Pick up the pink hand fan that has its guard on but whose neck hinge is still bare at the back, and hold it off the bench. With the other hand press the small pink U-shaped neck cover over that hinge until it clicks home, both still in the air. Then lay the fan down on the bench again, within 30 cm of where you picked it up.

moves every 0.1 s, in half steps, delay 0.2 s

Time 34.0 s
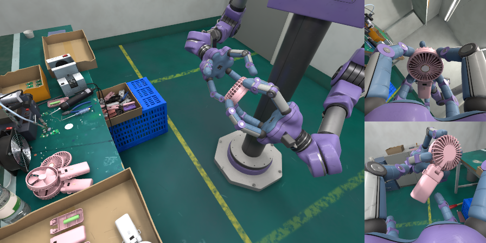C547 R546596381546509412447583481085t500441679i646500657m500545679r354500658 L541585359424465554515409462071t500546678i546501678m501456677r456499677

Rt500513500m500487500
Rt500512500m500490500
Rt500512500m500500499
Rt500512500m500502499 Lt500464484m500552466
R500498500t500509500m500498499
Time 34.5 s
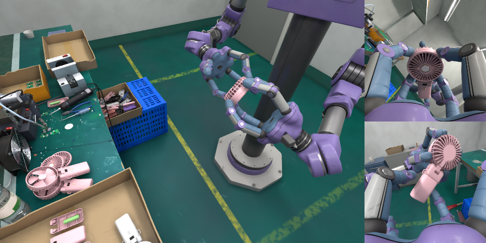C547 R546596381546509412447583481048t500461679i646500657m500529680r354500658 L541585359424465554515409462071t500546678i546501678m501456677r455500677

Rt500507495i497500503m500480492r502500502
Rt500518488i493500506m500461478r505500505
Rt500529478i492500506m500448461r508500506
Rt500532478i492500506r508500507 Li450500472m501552466r552498468
Rt500533478i492500506m500451462r508500506
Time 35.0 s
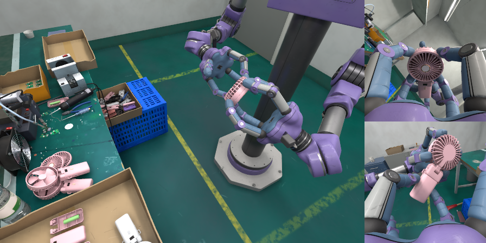C547 R546596381546509412447583481036t500470678i644500660m500526678r356500659 L541585359424464554515409461071t500547678i546501678m501456677r455500677

Ri492500505r508500506
Rt500532479i492500505r508500506
Ri492500505r508500505
Ri492500505r507500504 Lt500467486i454500476m501548470r548498472
Ri492500505r503500502 Lt500485495i477500492m501524490r524499491
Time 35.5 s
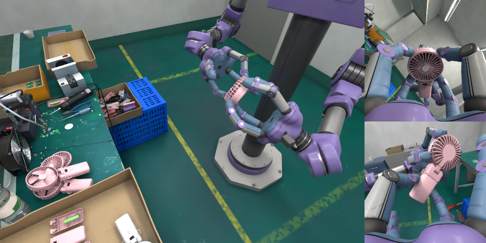C547 R546596381546509412447583481035t500471677i630500669m500525678r368500669 L541585359424465554515409461071t500547678i546501678m501456677r455500677

Ri491500504r504500502 Lt500501500i500500501m500500501r500500501
Ri493500504r505500502 Lt500502500i502500500m500498500r498500500
Ri494500503r503500501 Lt500504500i504500500m500496500r496500500
Rm500451461r504500502 Lt500512500i514500499m500487500r487499500
Rr505500502 Lt500516500i518499500m500480501r481499501
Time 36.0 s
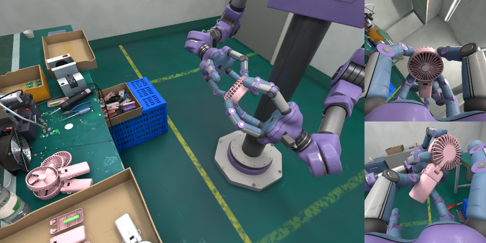C547 R546596381546509412447583481035t500471677i619500676m500525678r377500674 L541585359424465554515409461076t500549679i548501679m500454678r453501678

Lt500511500i513499500m500484501r486499501
Lt500504500i505499500m500492501r493500501
Rm503451461r502500501 Lr499500500
hold
hold
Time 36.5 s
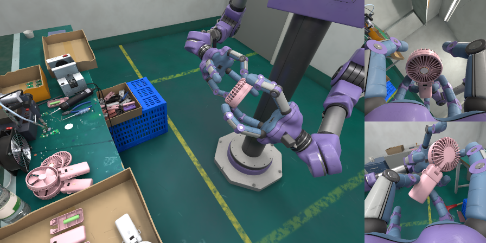C547 R546596381546509412447583481035t500471677i616500677m498525678r383500676 L541585359424465554515409462109t500564679i564500679m500436678r436500679

hold
L509504494
L521510486
R492500510 L534516477
R478500524502500502500 L539518472
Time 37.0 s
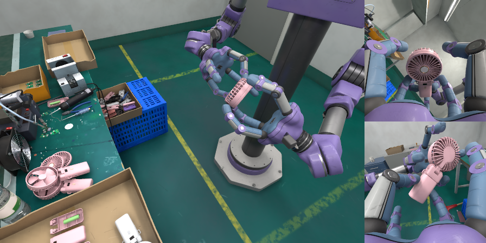C547 R546596381546509412447583481035t500471677i616500677m498525678r384500677 L542586358424465554515409462108t500564679i564500679m500436679r436500679

R462502535503500505500 L546522467
R451504537505500507500t500531480m504450461 L551524464
R434510531508502510500 L548524465
R417516523509502514500 L544520468
R405520514511502517500 L536516473
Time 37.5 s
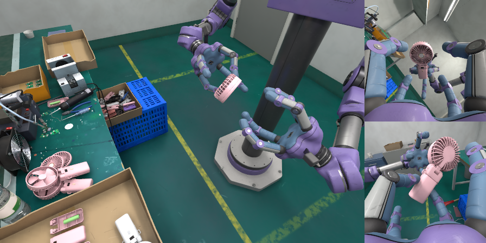C547 R537597389546514412444581484035t500471677i616500677m499525678r384500677 L554591350424465554515409462108t500564679i564500679m500436679r436500679

R400522507512502519500 L531516478
R401524505514502521500 L521510486
R401524505514502521500
R399524505516502522500
R399524505516502522500
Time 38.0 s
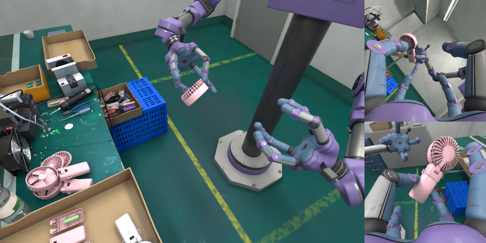C547 R511603392541531414431572493035t500471677i616500677m499525678r384500677 L562595345424465554515409462108t500564679i564500679m500436679r436500679

R399524503514504521500
R401524503514504519500 L500500500
R401524503516502522500
R401526505516502522500
R401526505514504521500
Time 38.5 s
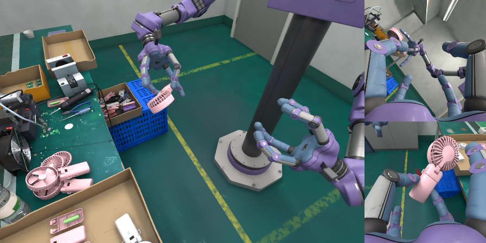C547 R484610394532549419419558503035t500471677i616500677m499525678r384500677 L562595345424465554515409462108t500564679i564500679m500436679r436500679

R401526503514504521500
R401526503516502522500
R401526503516502522500
R401524503516504522500
R402524501516504522500t499531480m503450460
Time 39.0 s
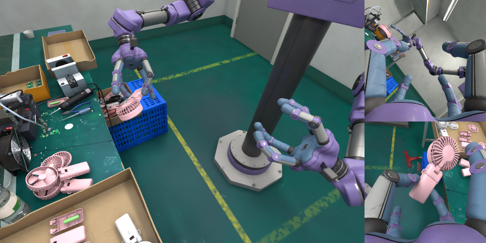C547 R457617395521564426409541510035t500471677i616500677m500525678r384500677 L562595345424465554515409462108t500564679i564500679m500436679r436500679

R399526503516502522500
R401528503516502522500
R403528504515504524500
R405532502513504523500
R416544500512504519500
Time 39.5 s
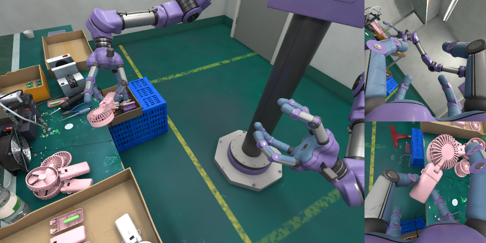C547 R430625397507576436404522515035t500471677i616500677m502525678r384500677 L562595345424465554515409462108t500564679i564500679m500436679r436500679

R433556500511502517500m498450460
R457564499508502512500
R480566500505502507500
R492560498503502505500
R498550498
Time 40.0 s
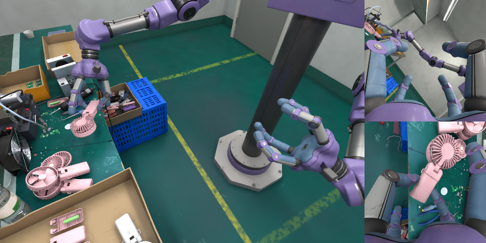C547 R412638398497582442402508518035t500471677i616500677m502525678r384500677 L562595345424465554515409462108t500564679i564500679m500436679r436500679

R500532498
R500514500
hold
R500500498
hold
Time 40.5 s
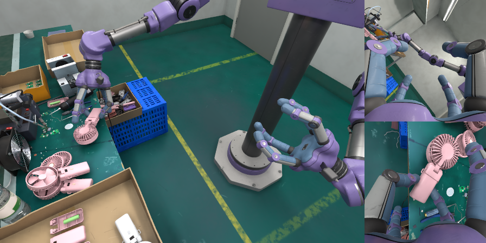C547 R411647398495582443402506518035t500471677i616500677m502525678r384500677 L562595345424465554515409462108t500564679i564500679m500436679r436500679

R500510500498502502500
R500524502493504503500
R499532504494504501500
R500528502496504501500
R500514498496502501500m498450459
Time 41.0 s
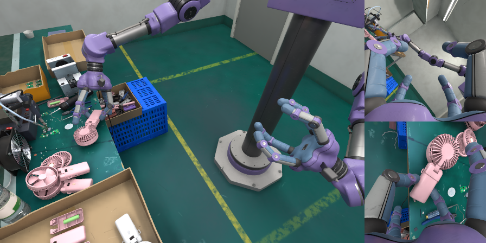C547 R411651398493581441402506520035t500471677i616500677m502525678r384500677 L562595345424465554515409462108t500564679i564500679m500436679r436500679

hold
R500502502
hold
hold
hold
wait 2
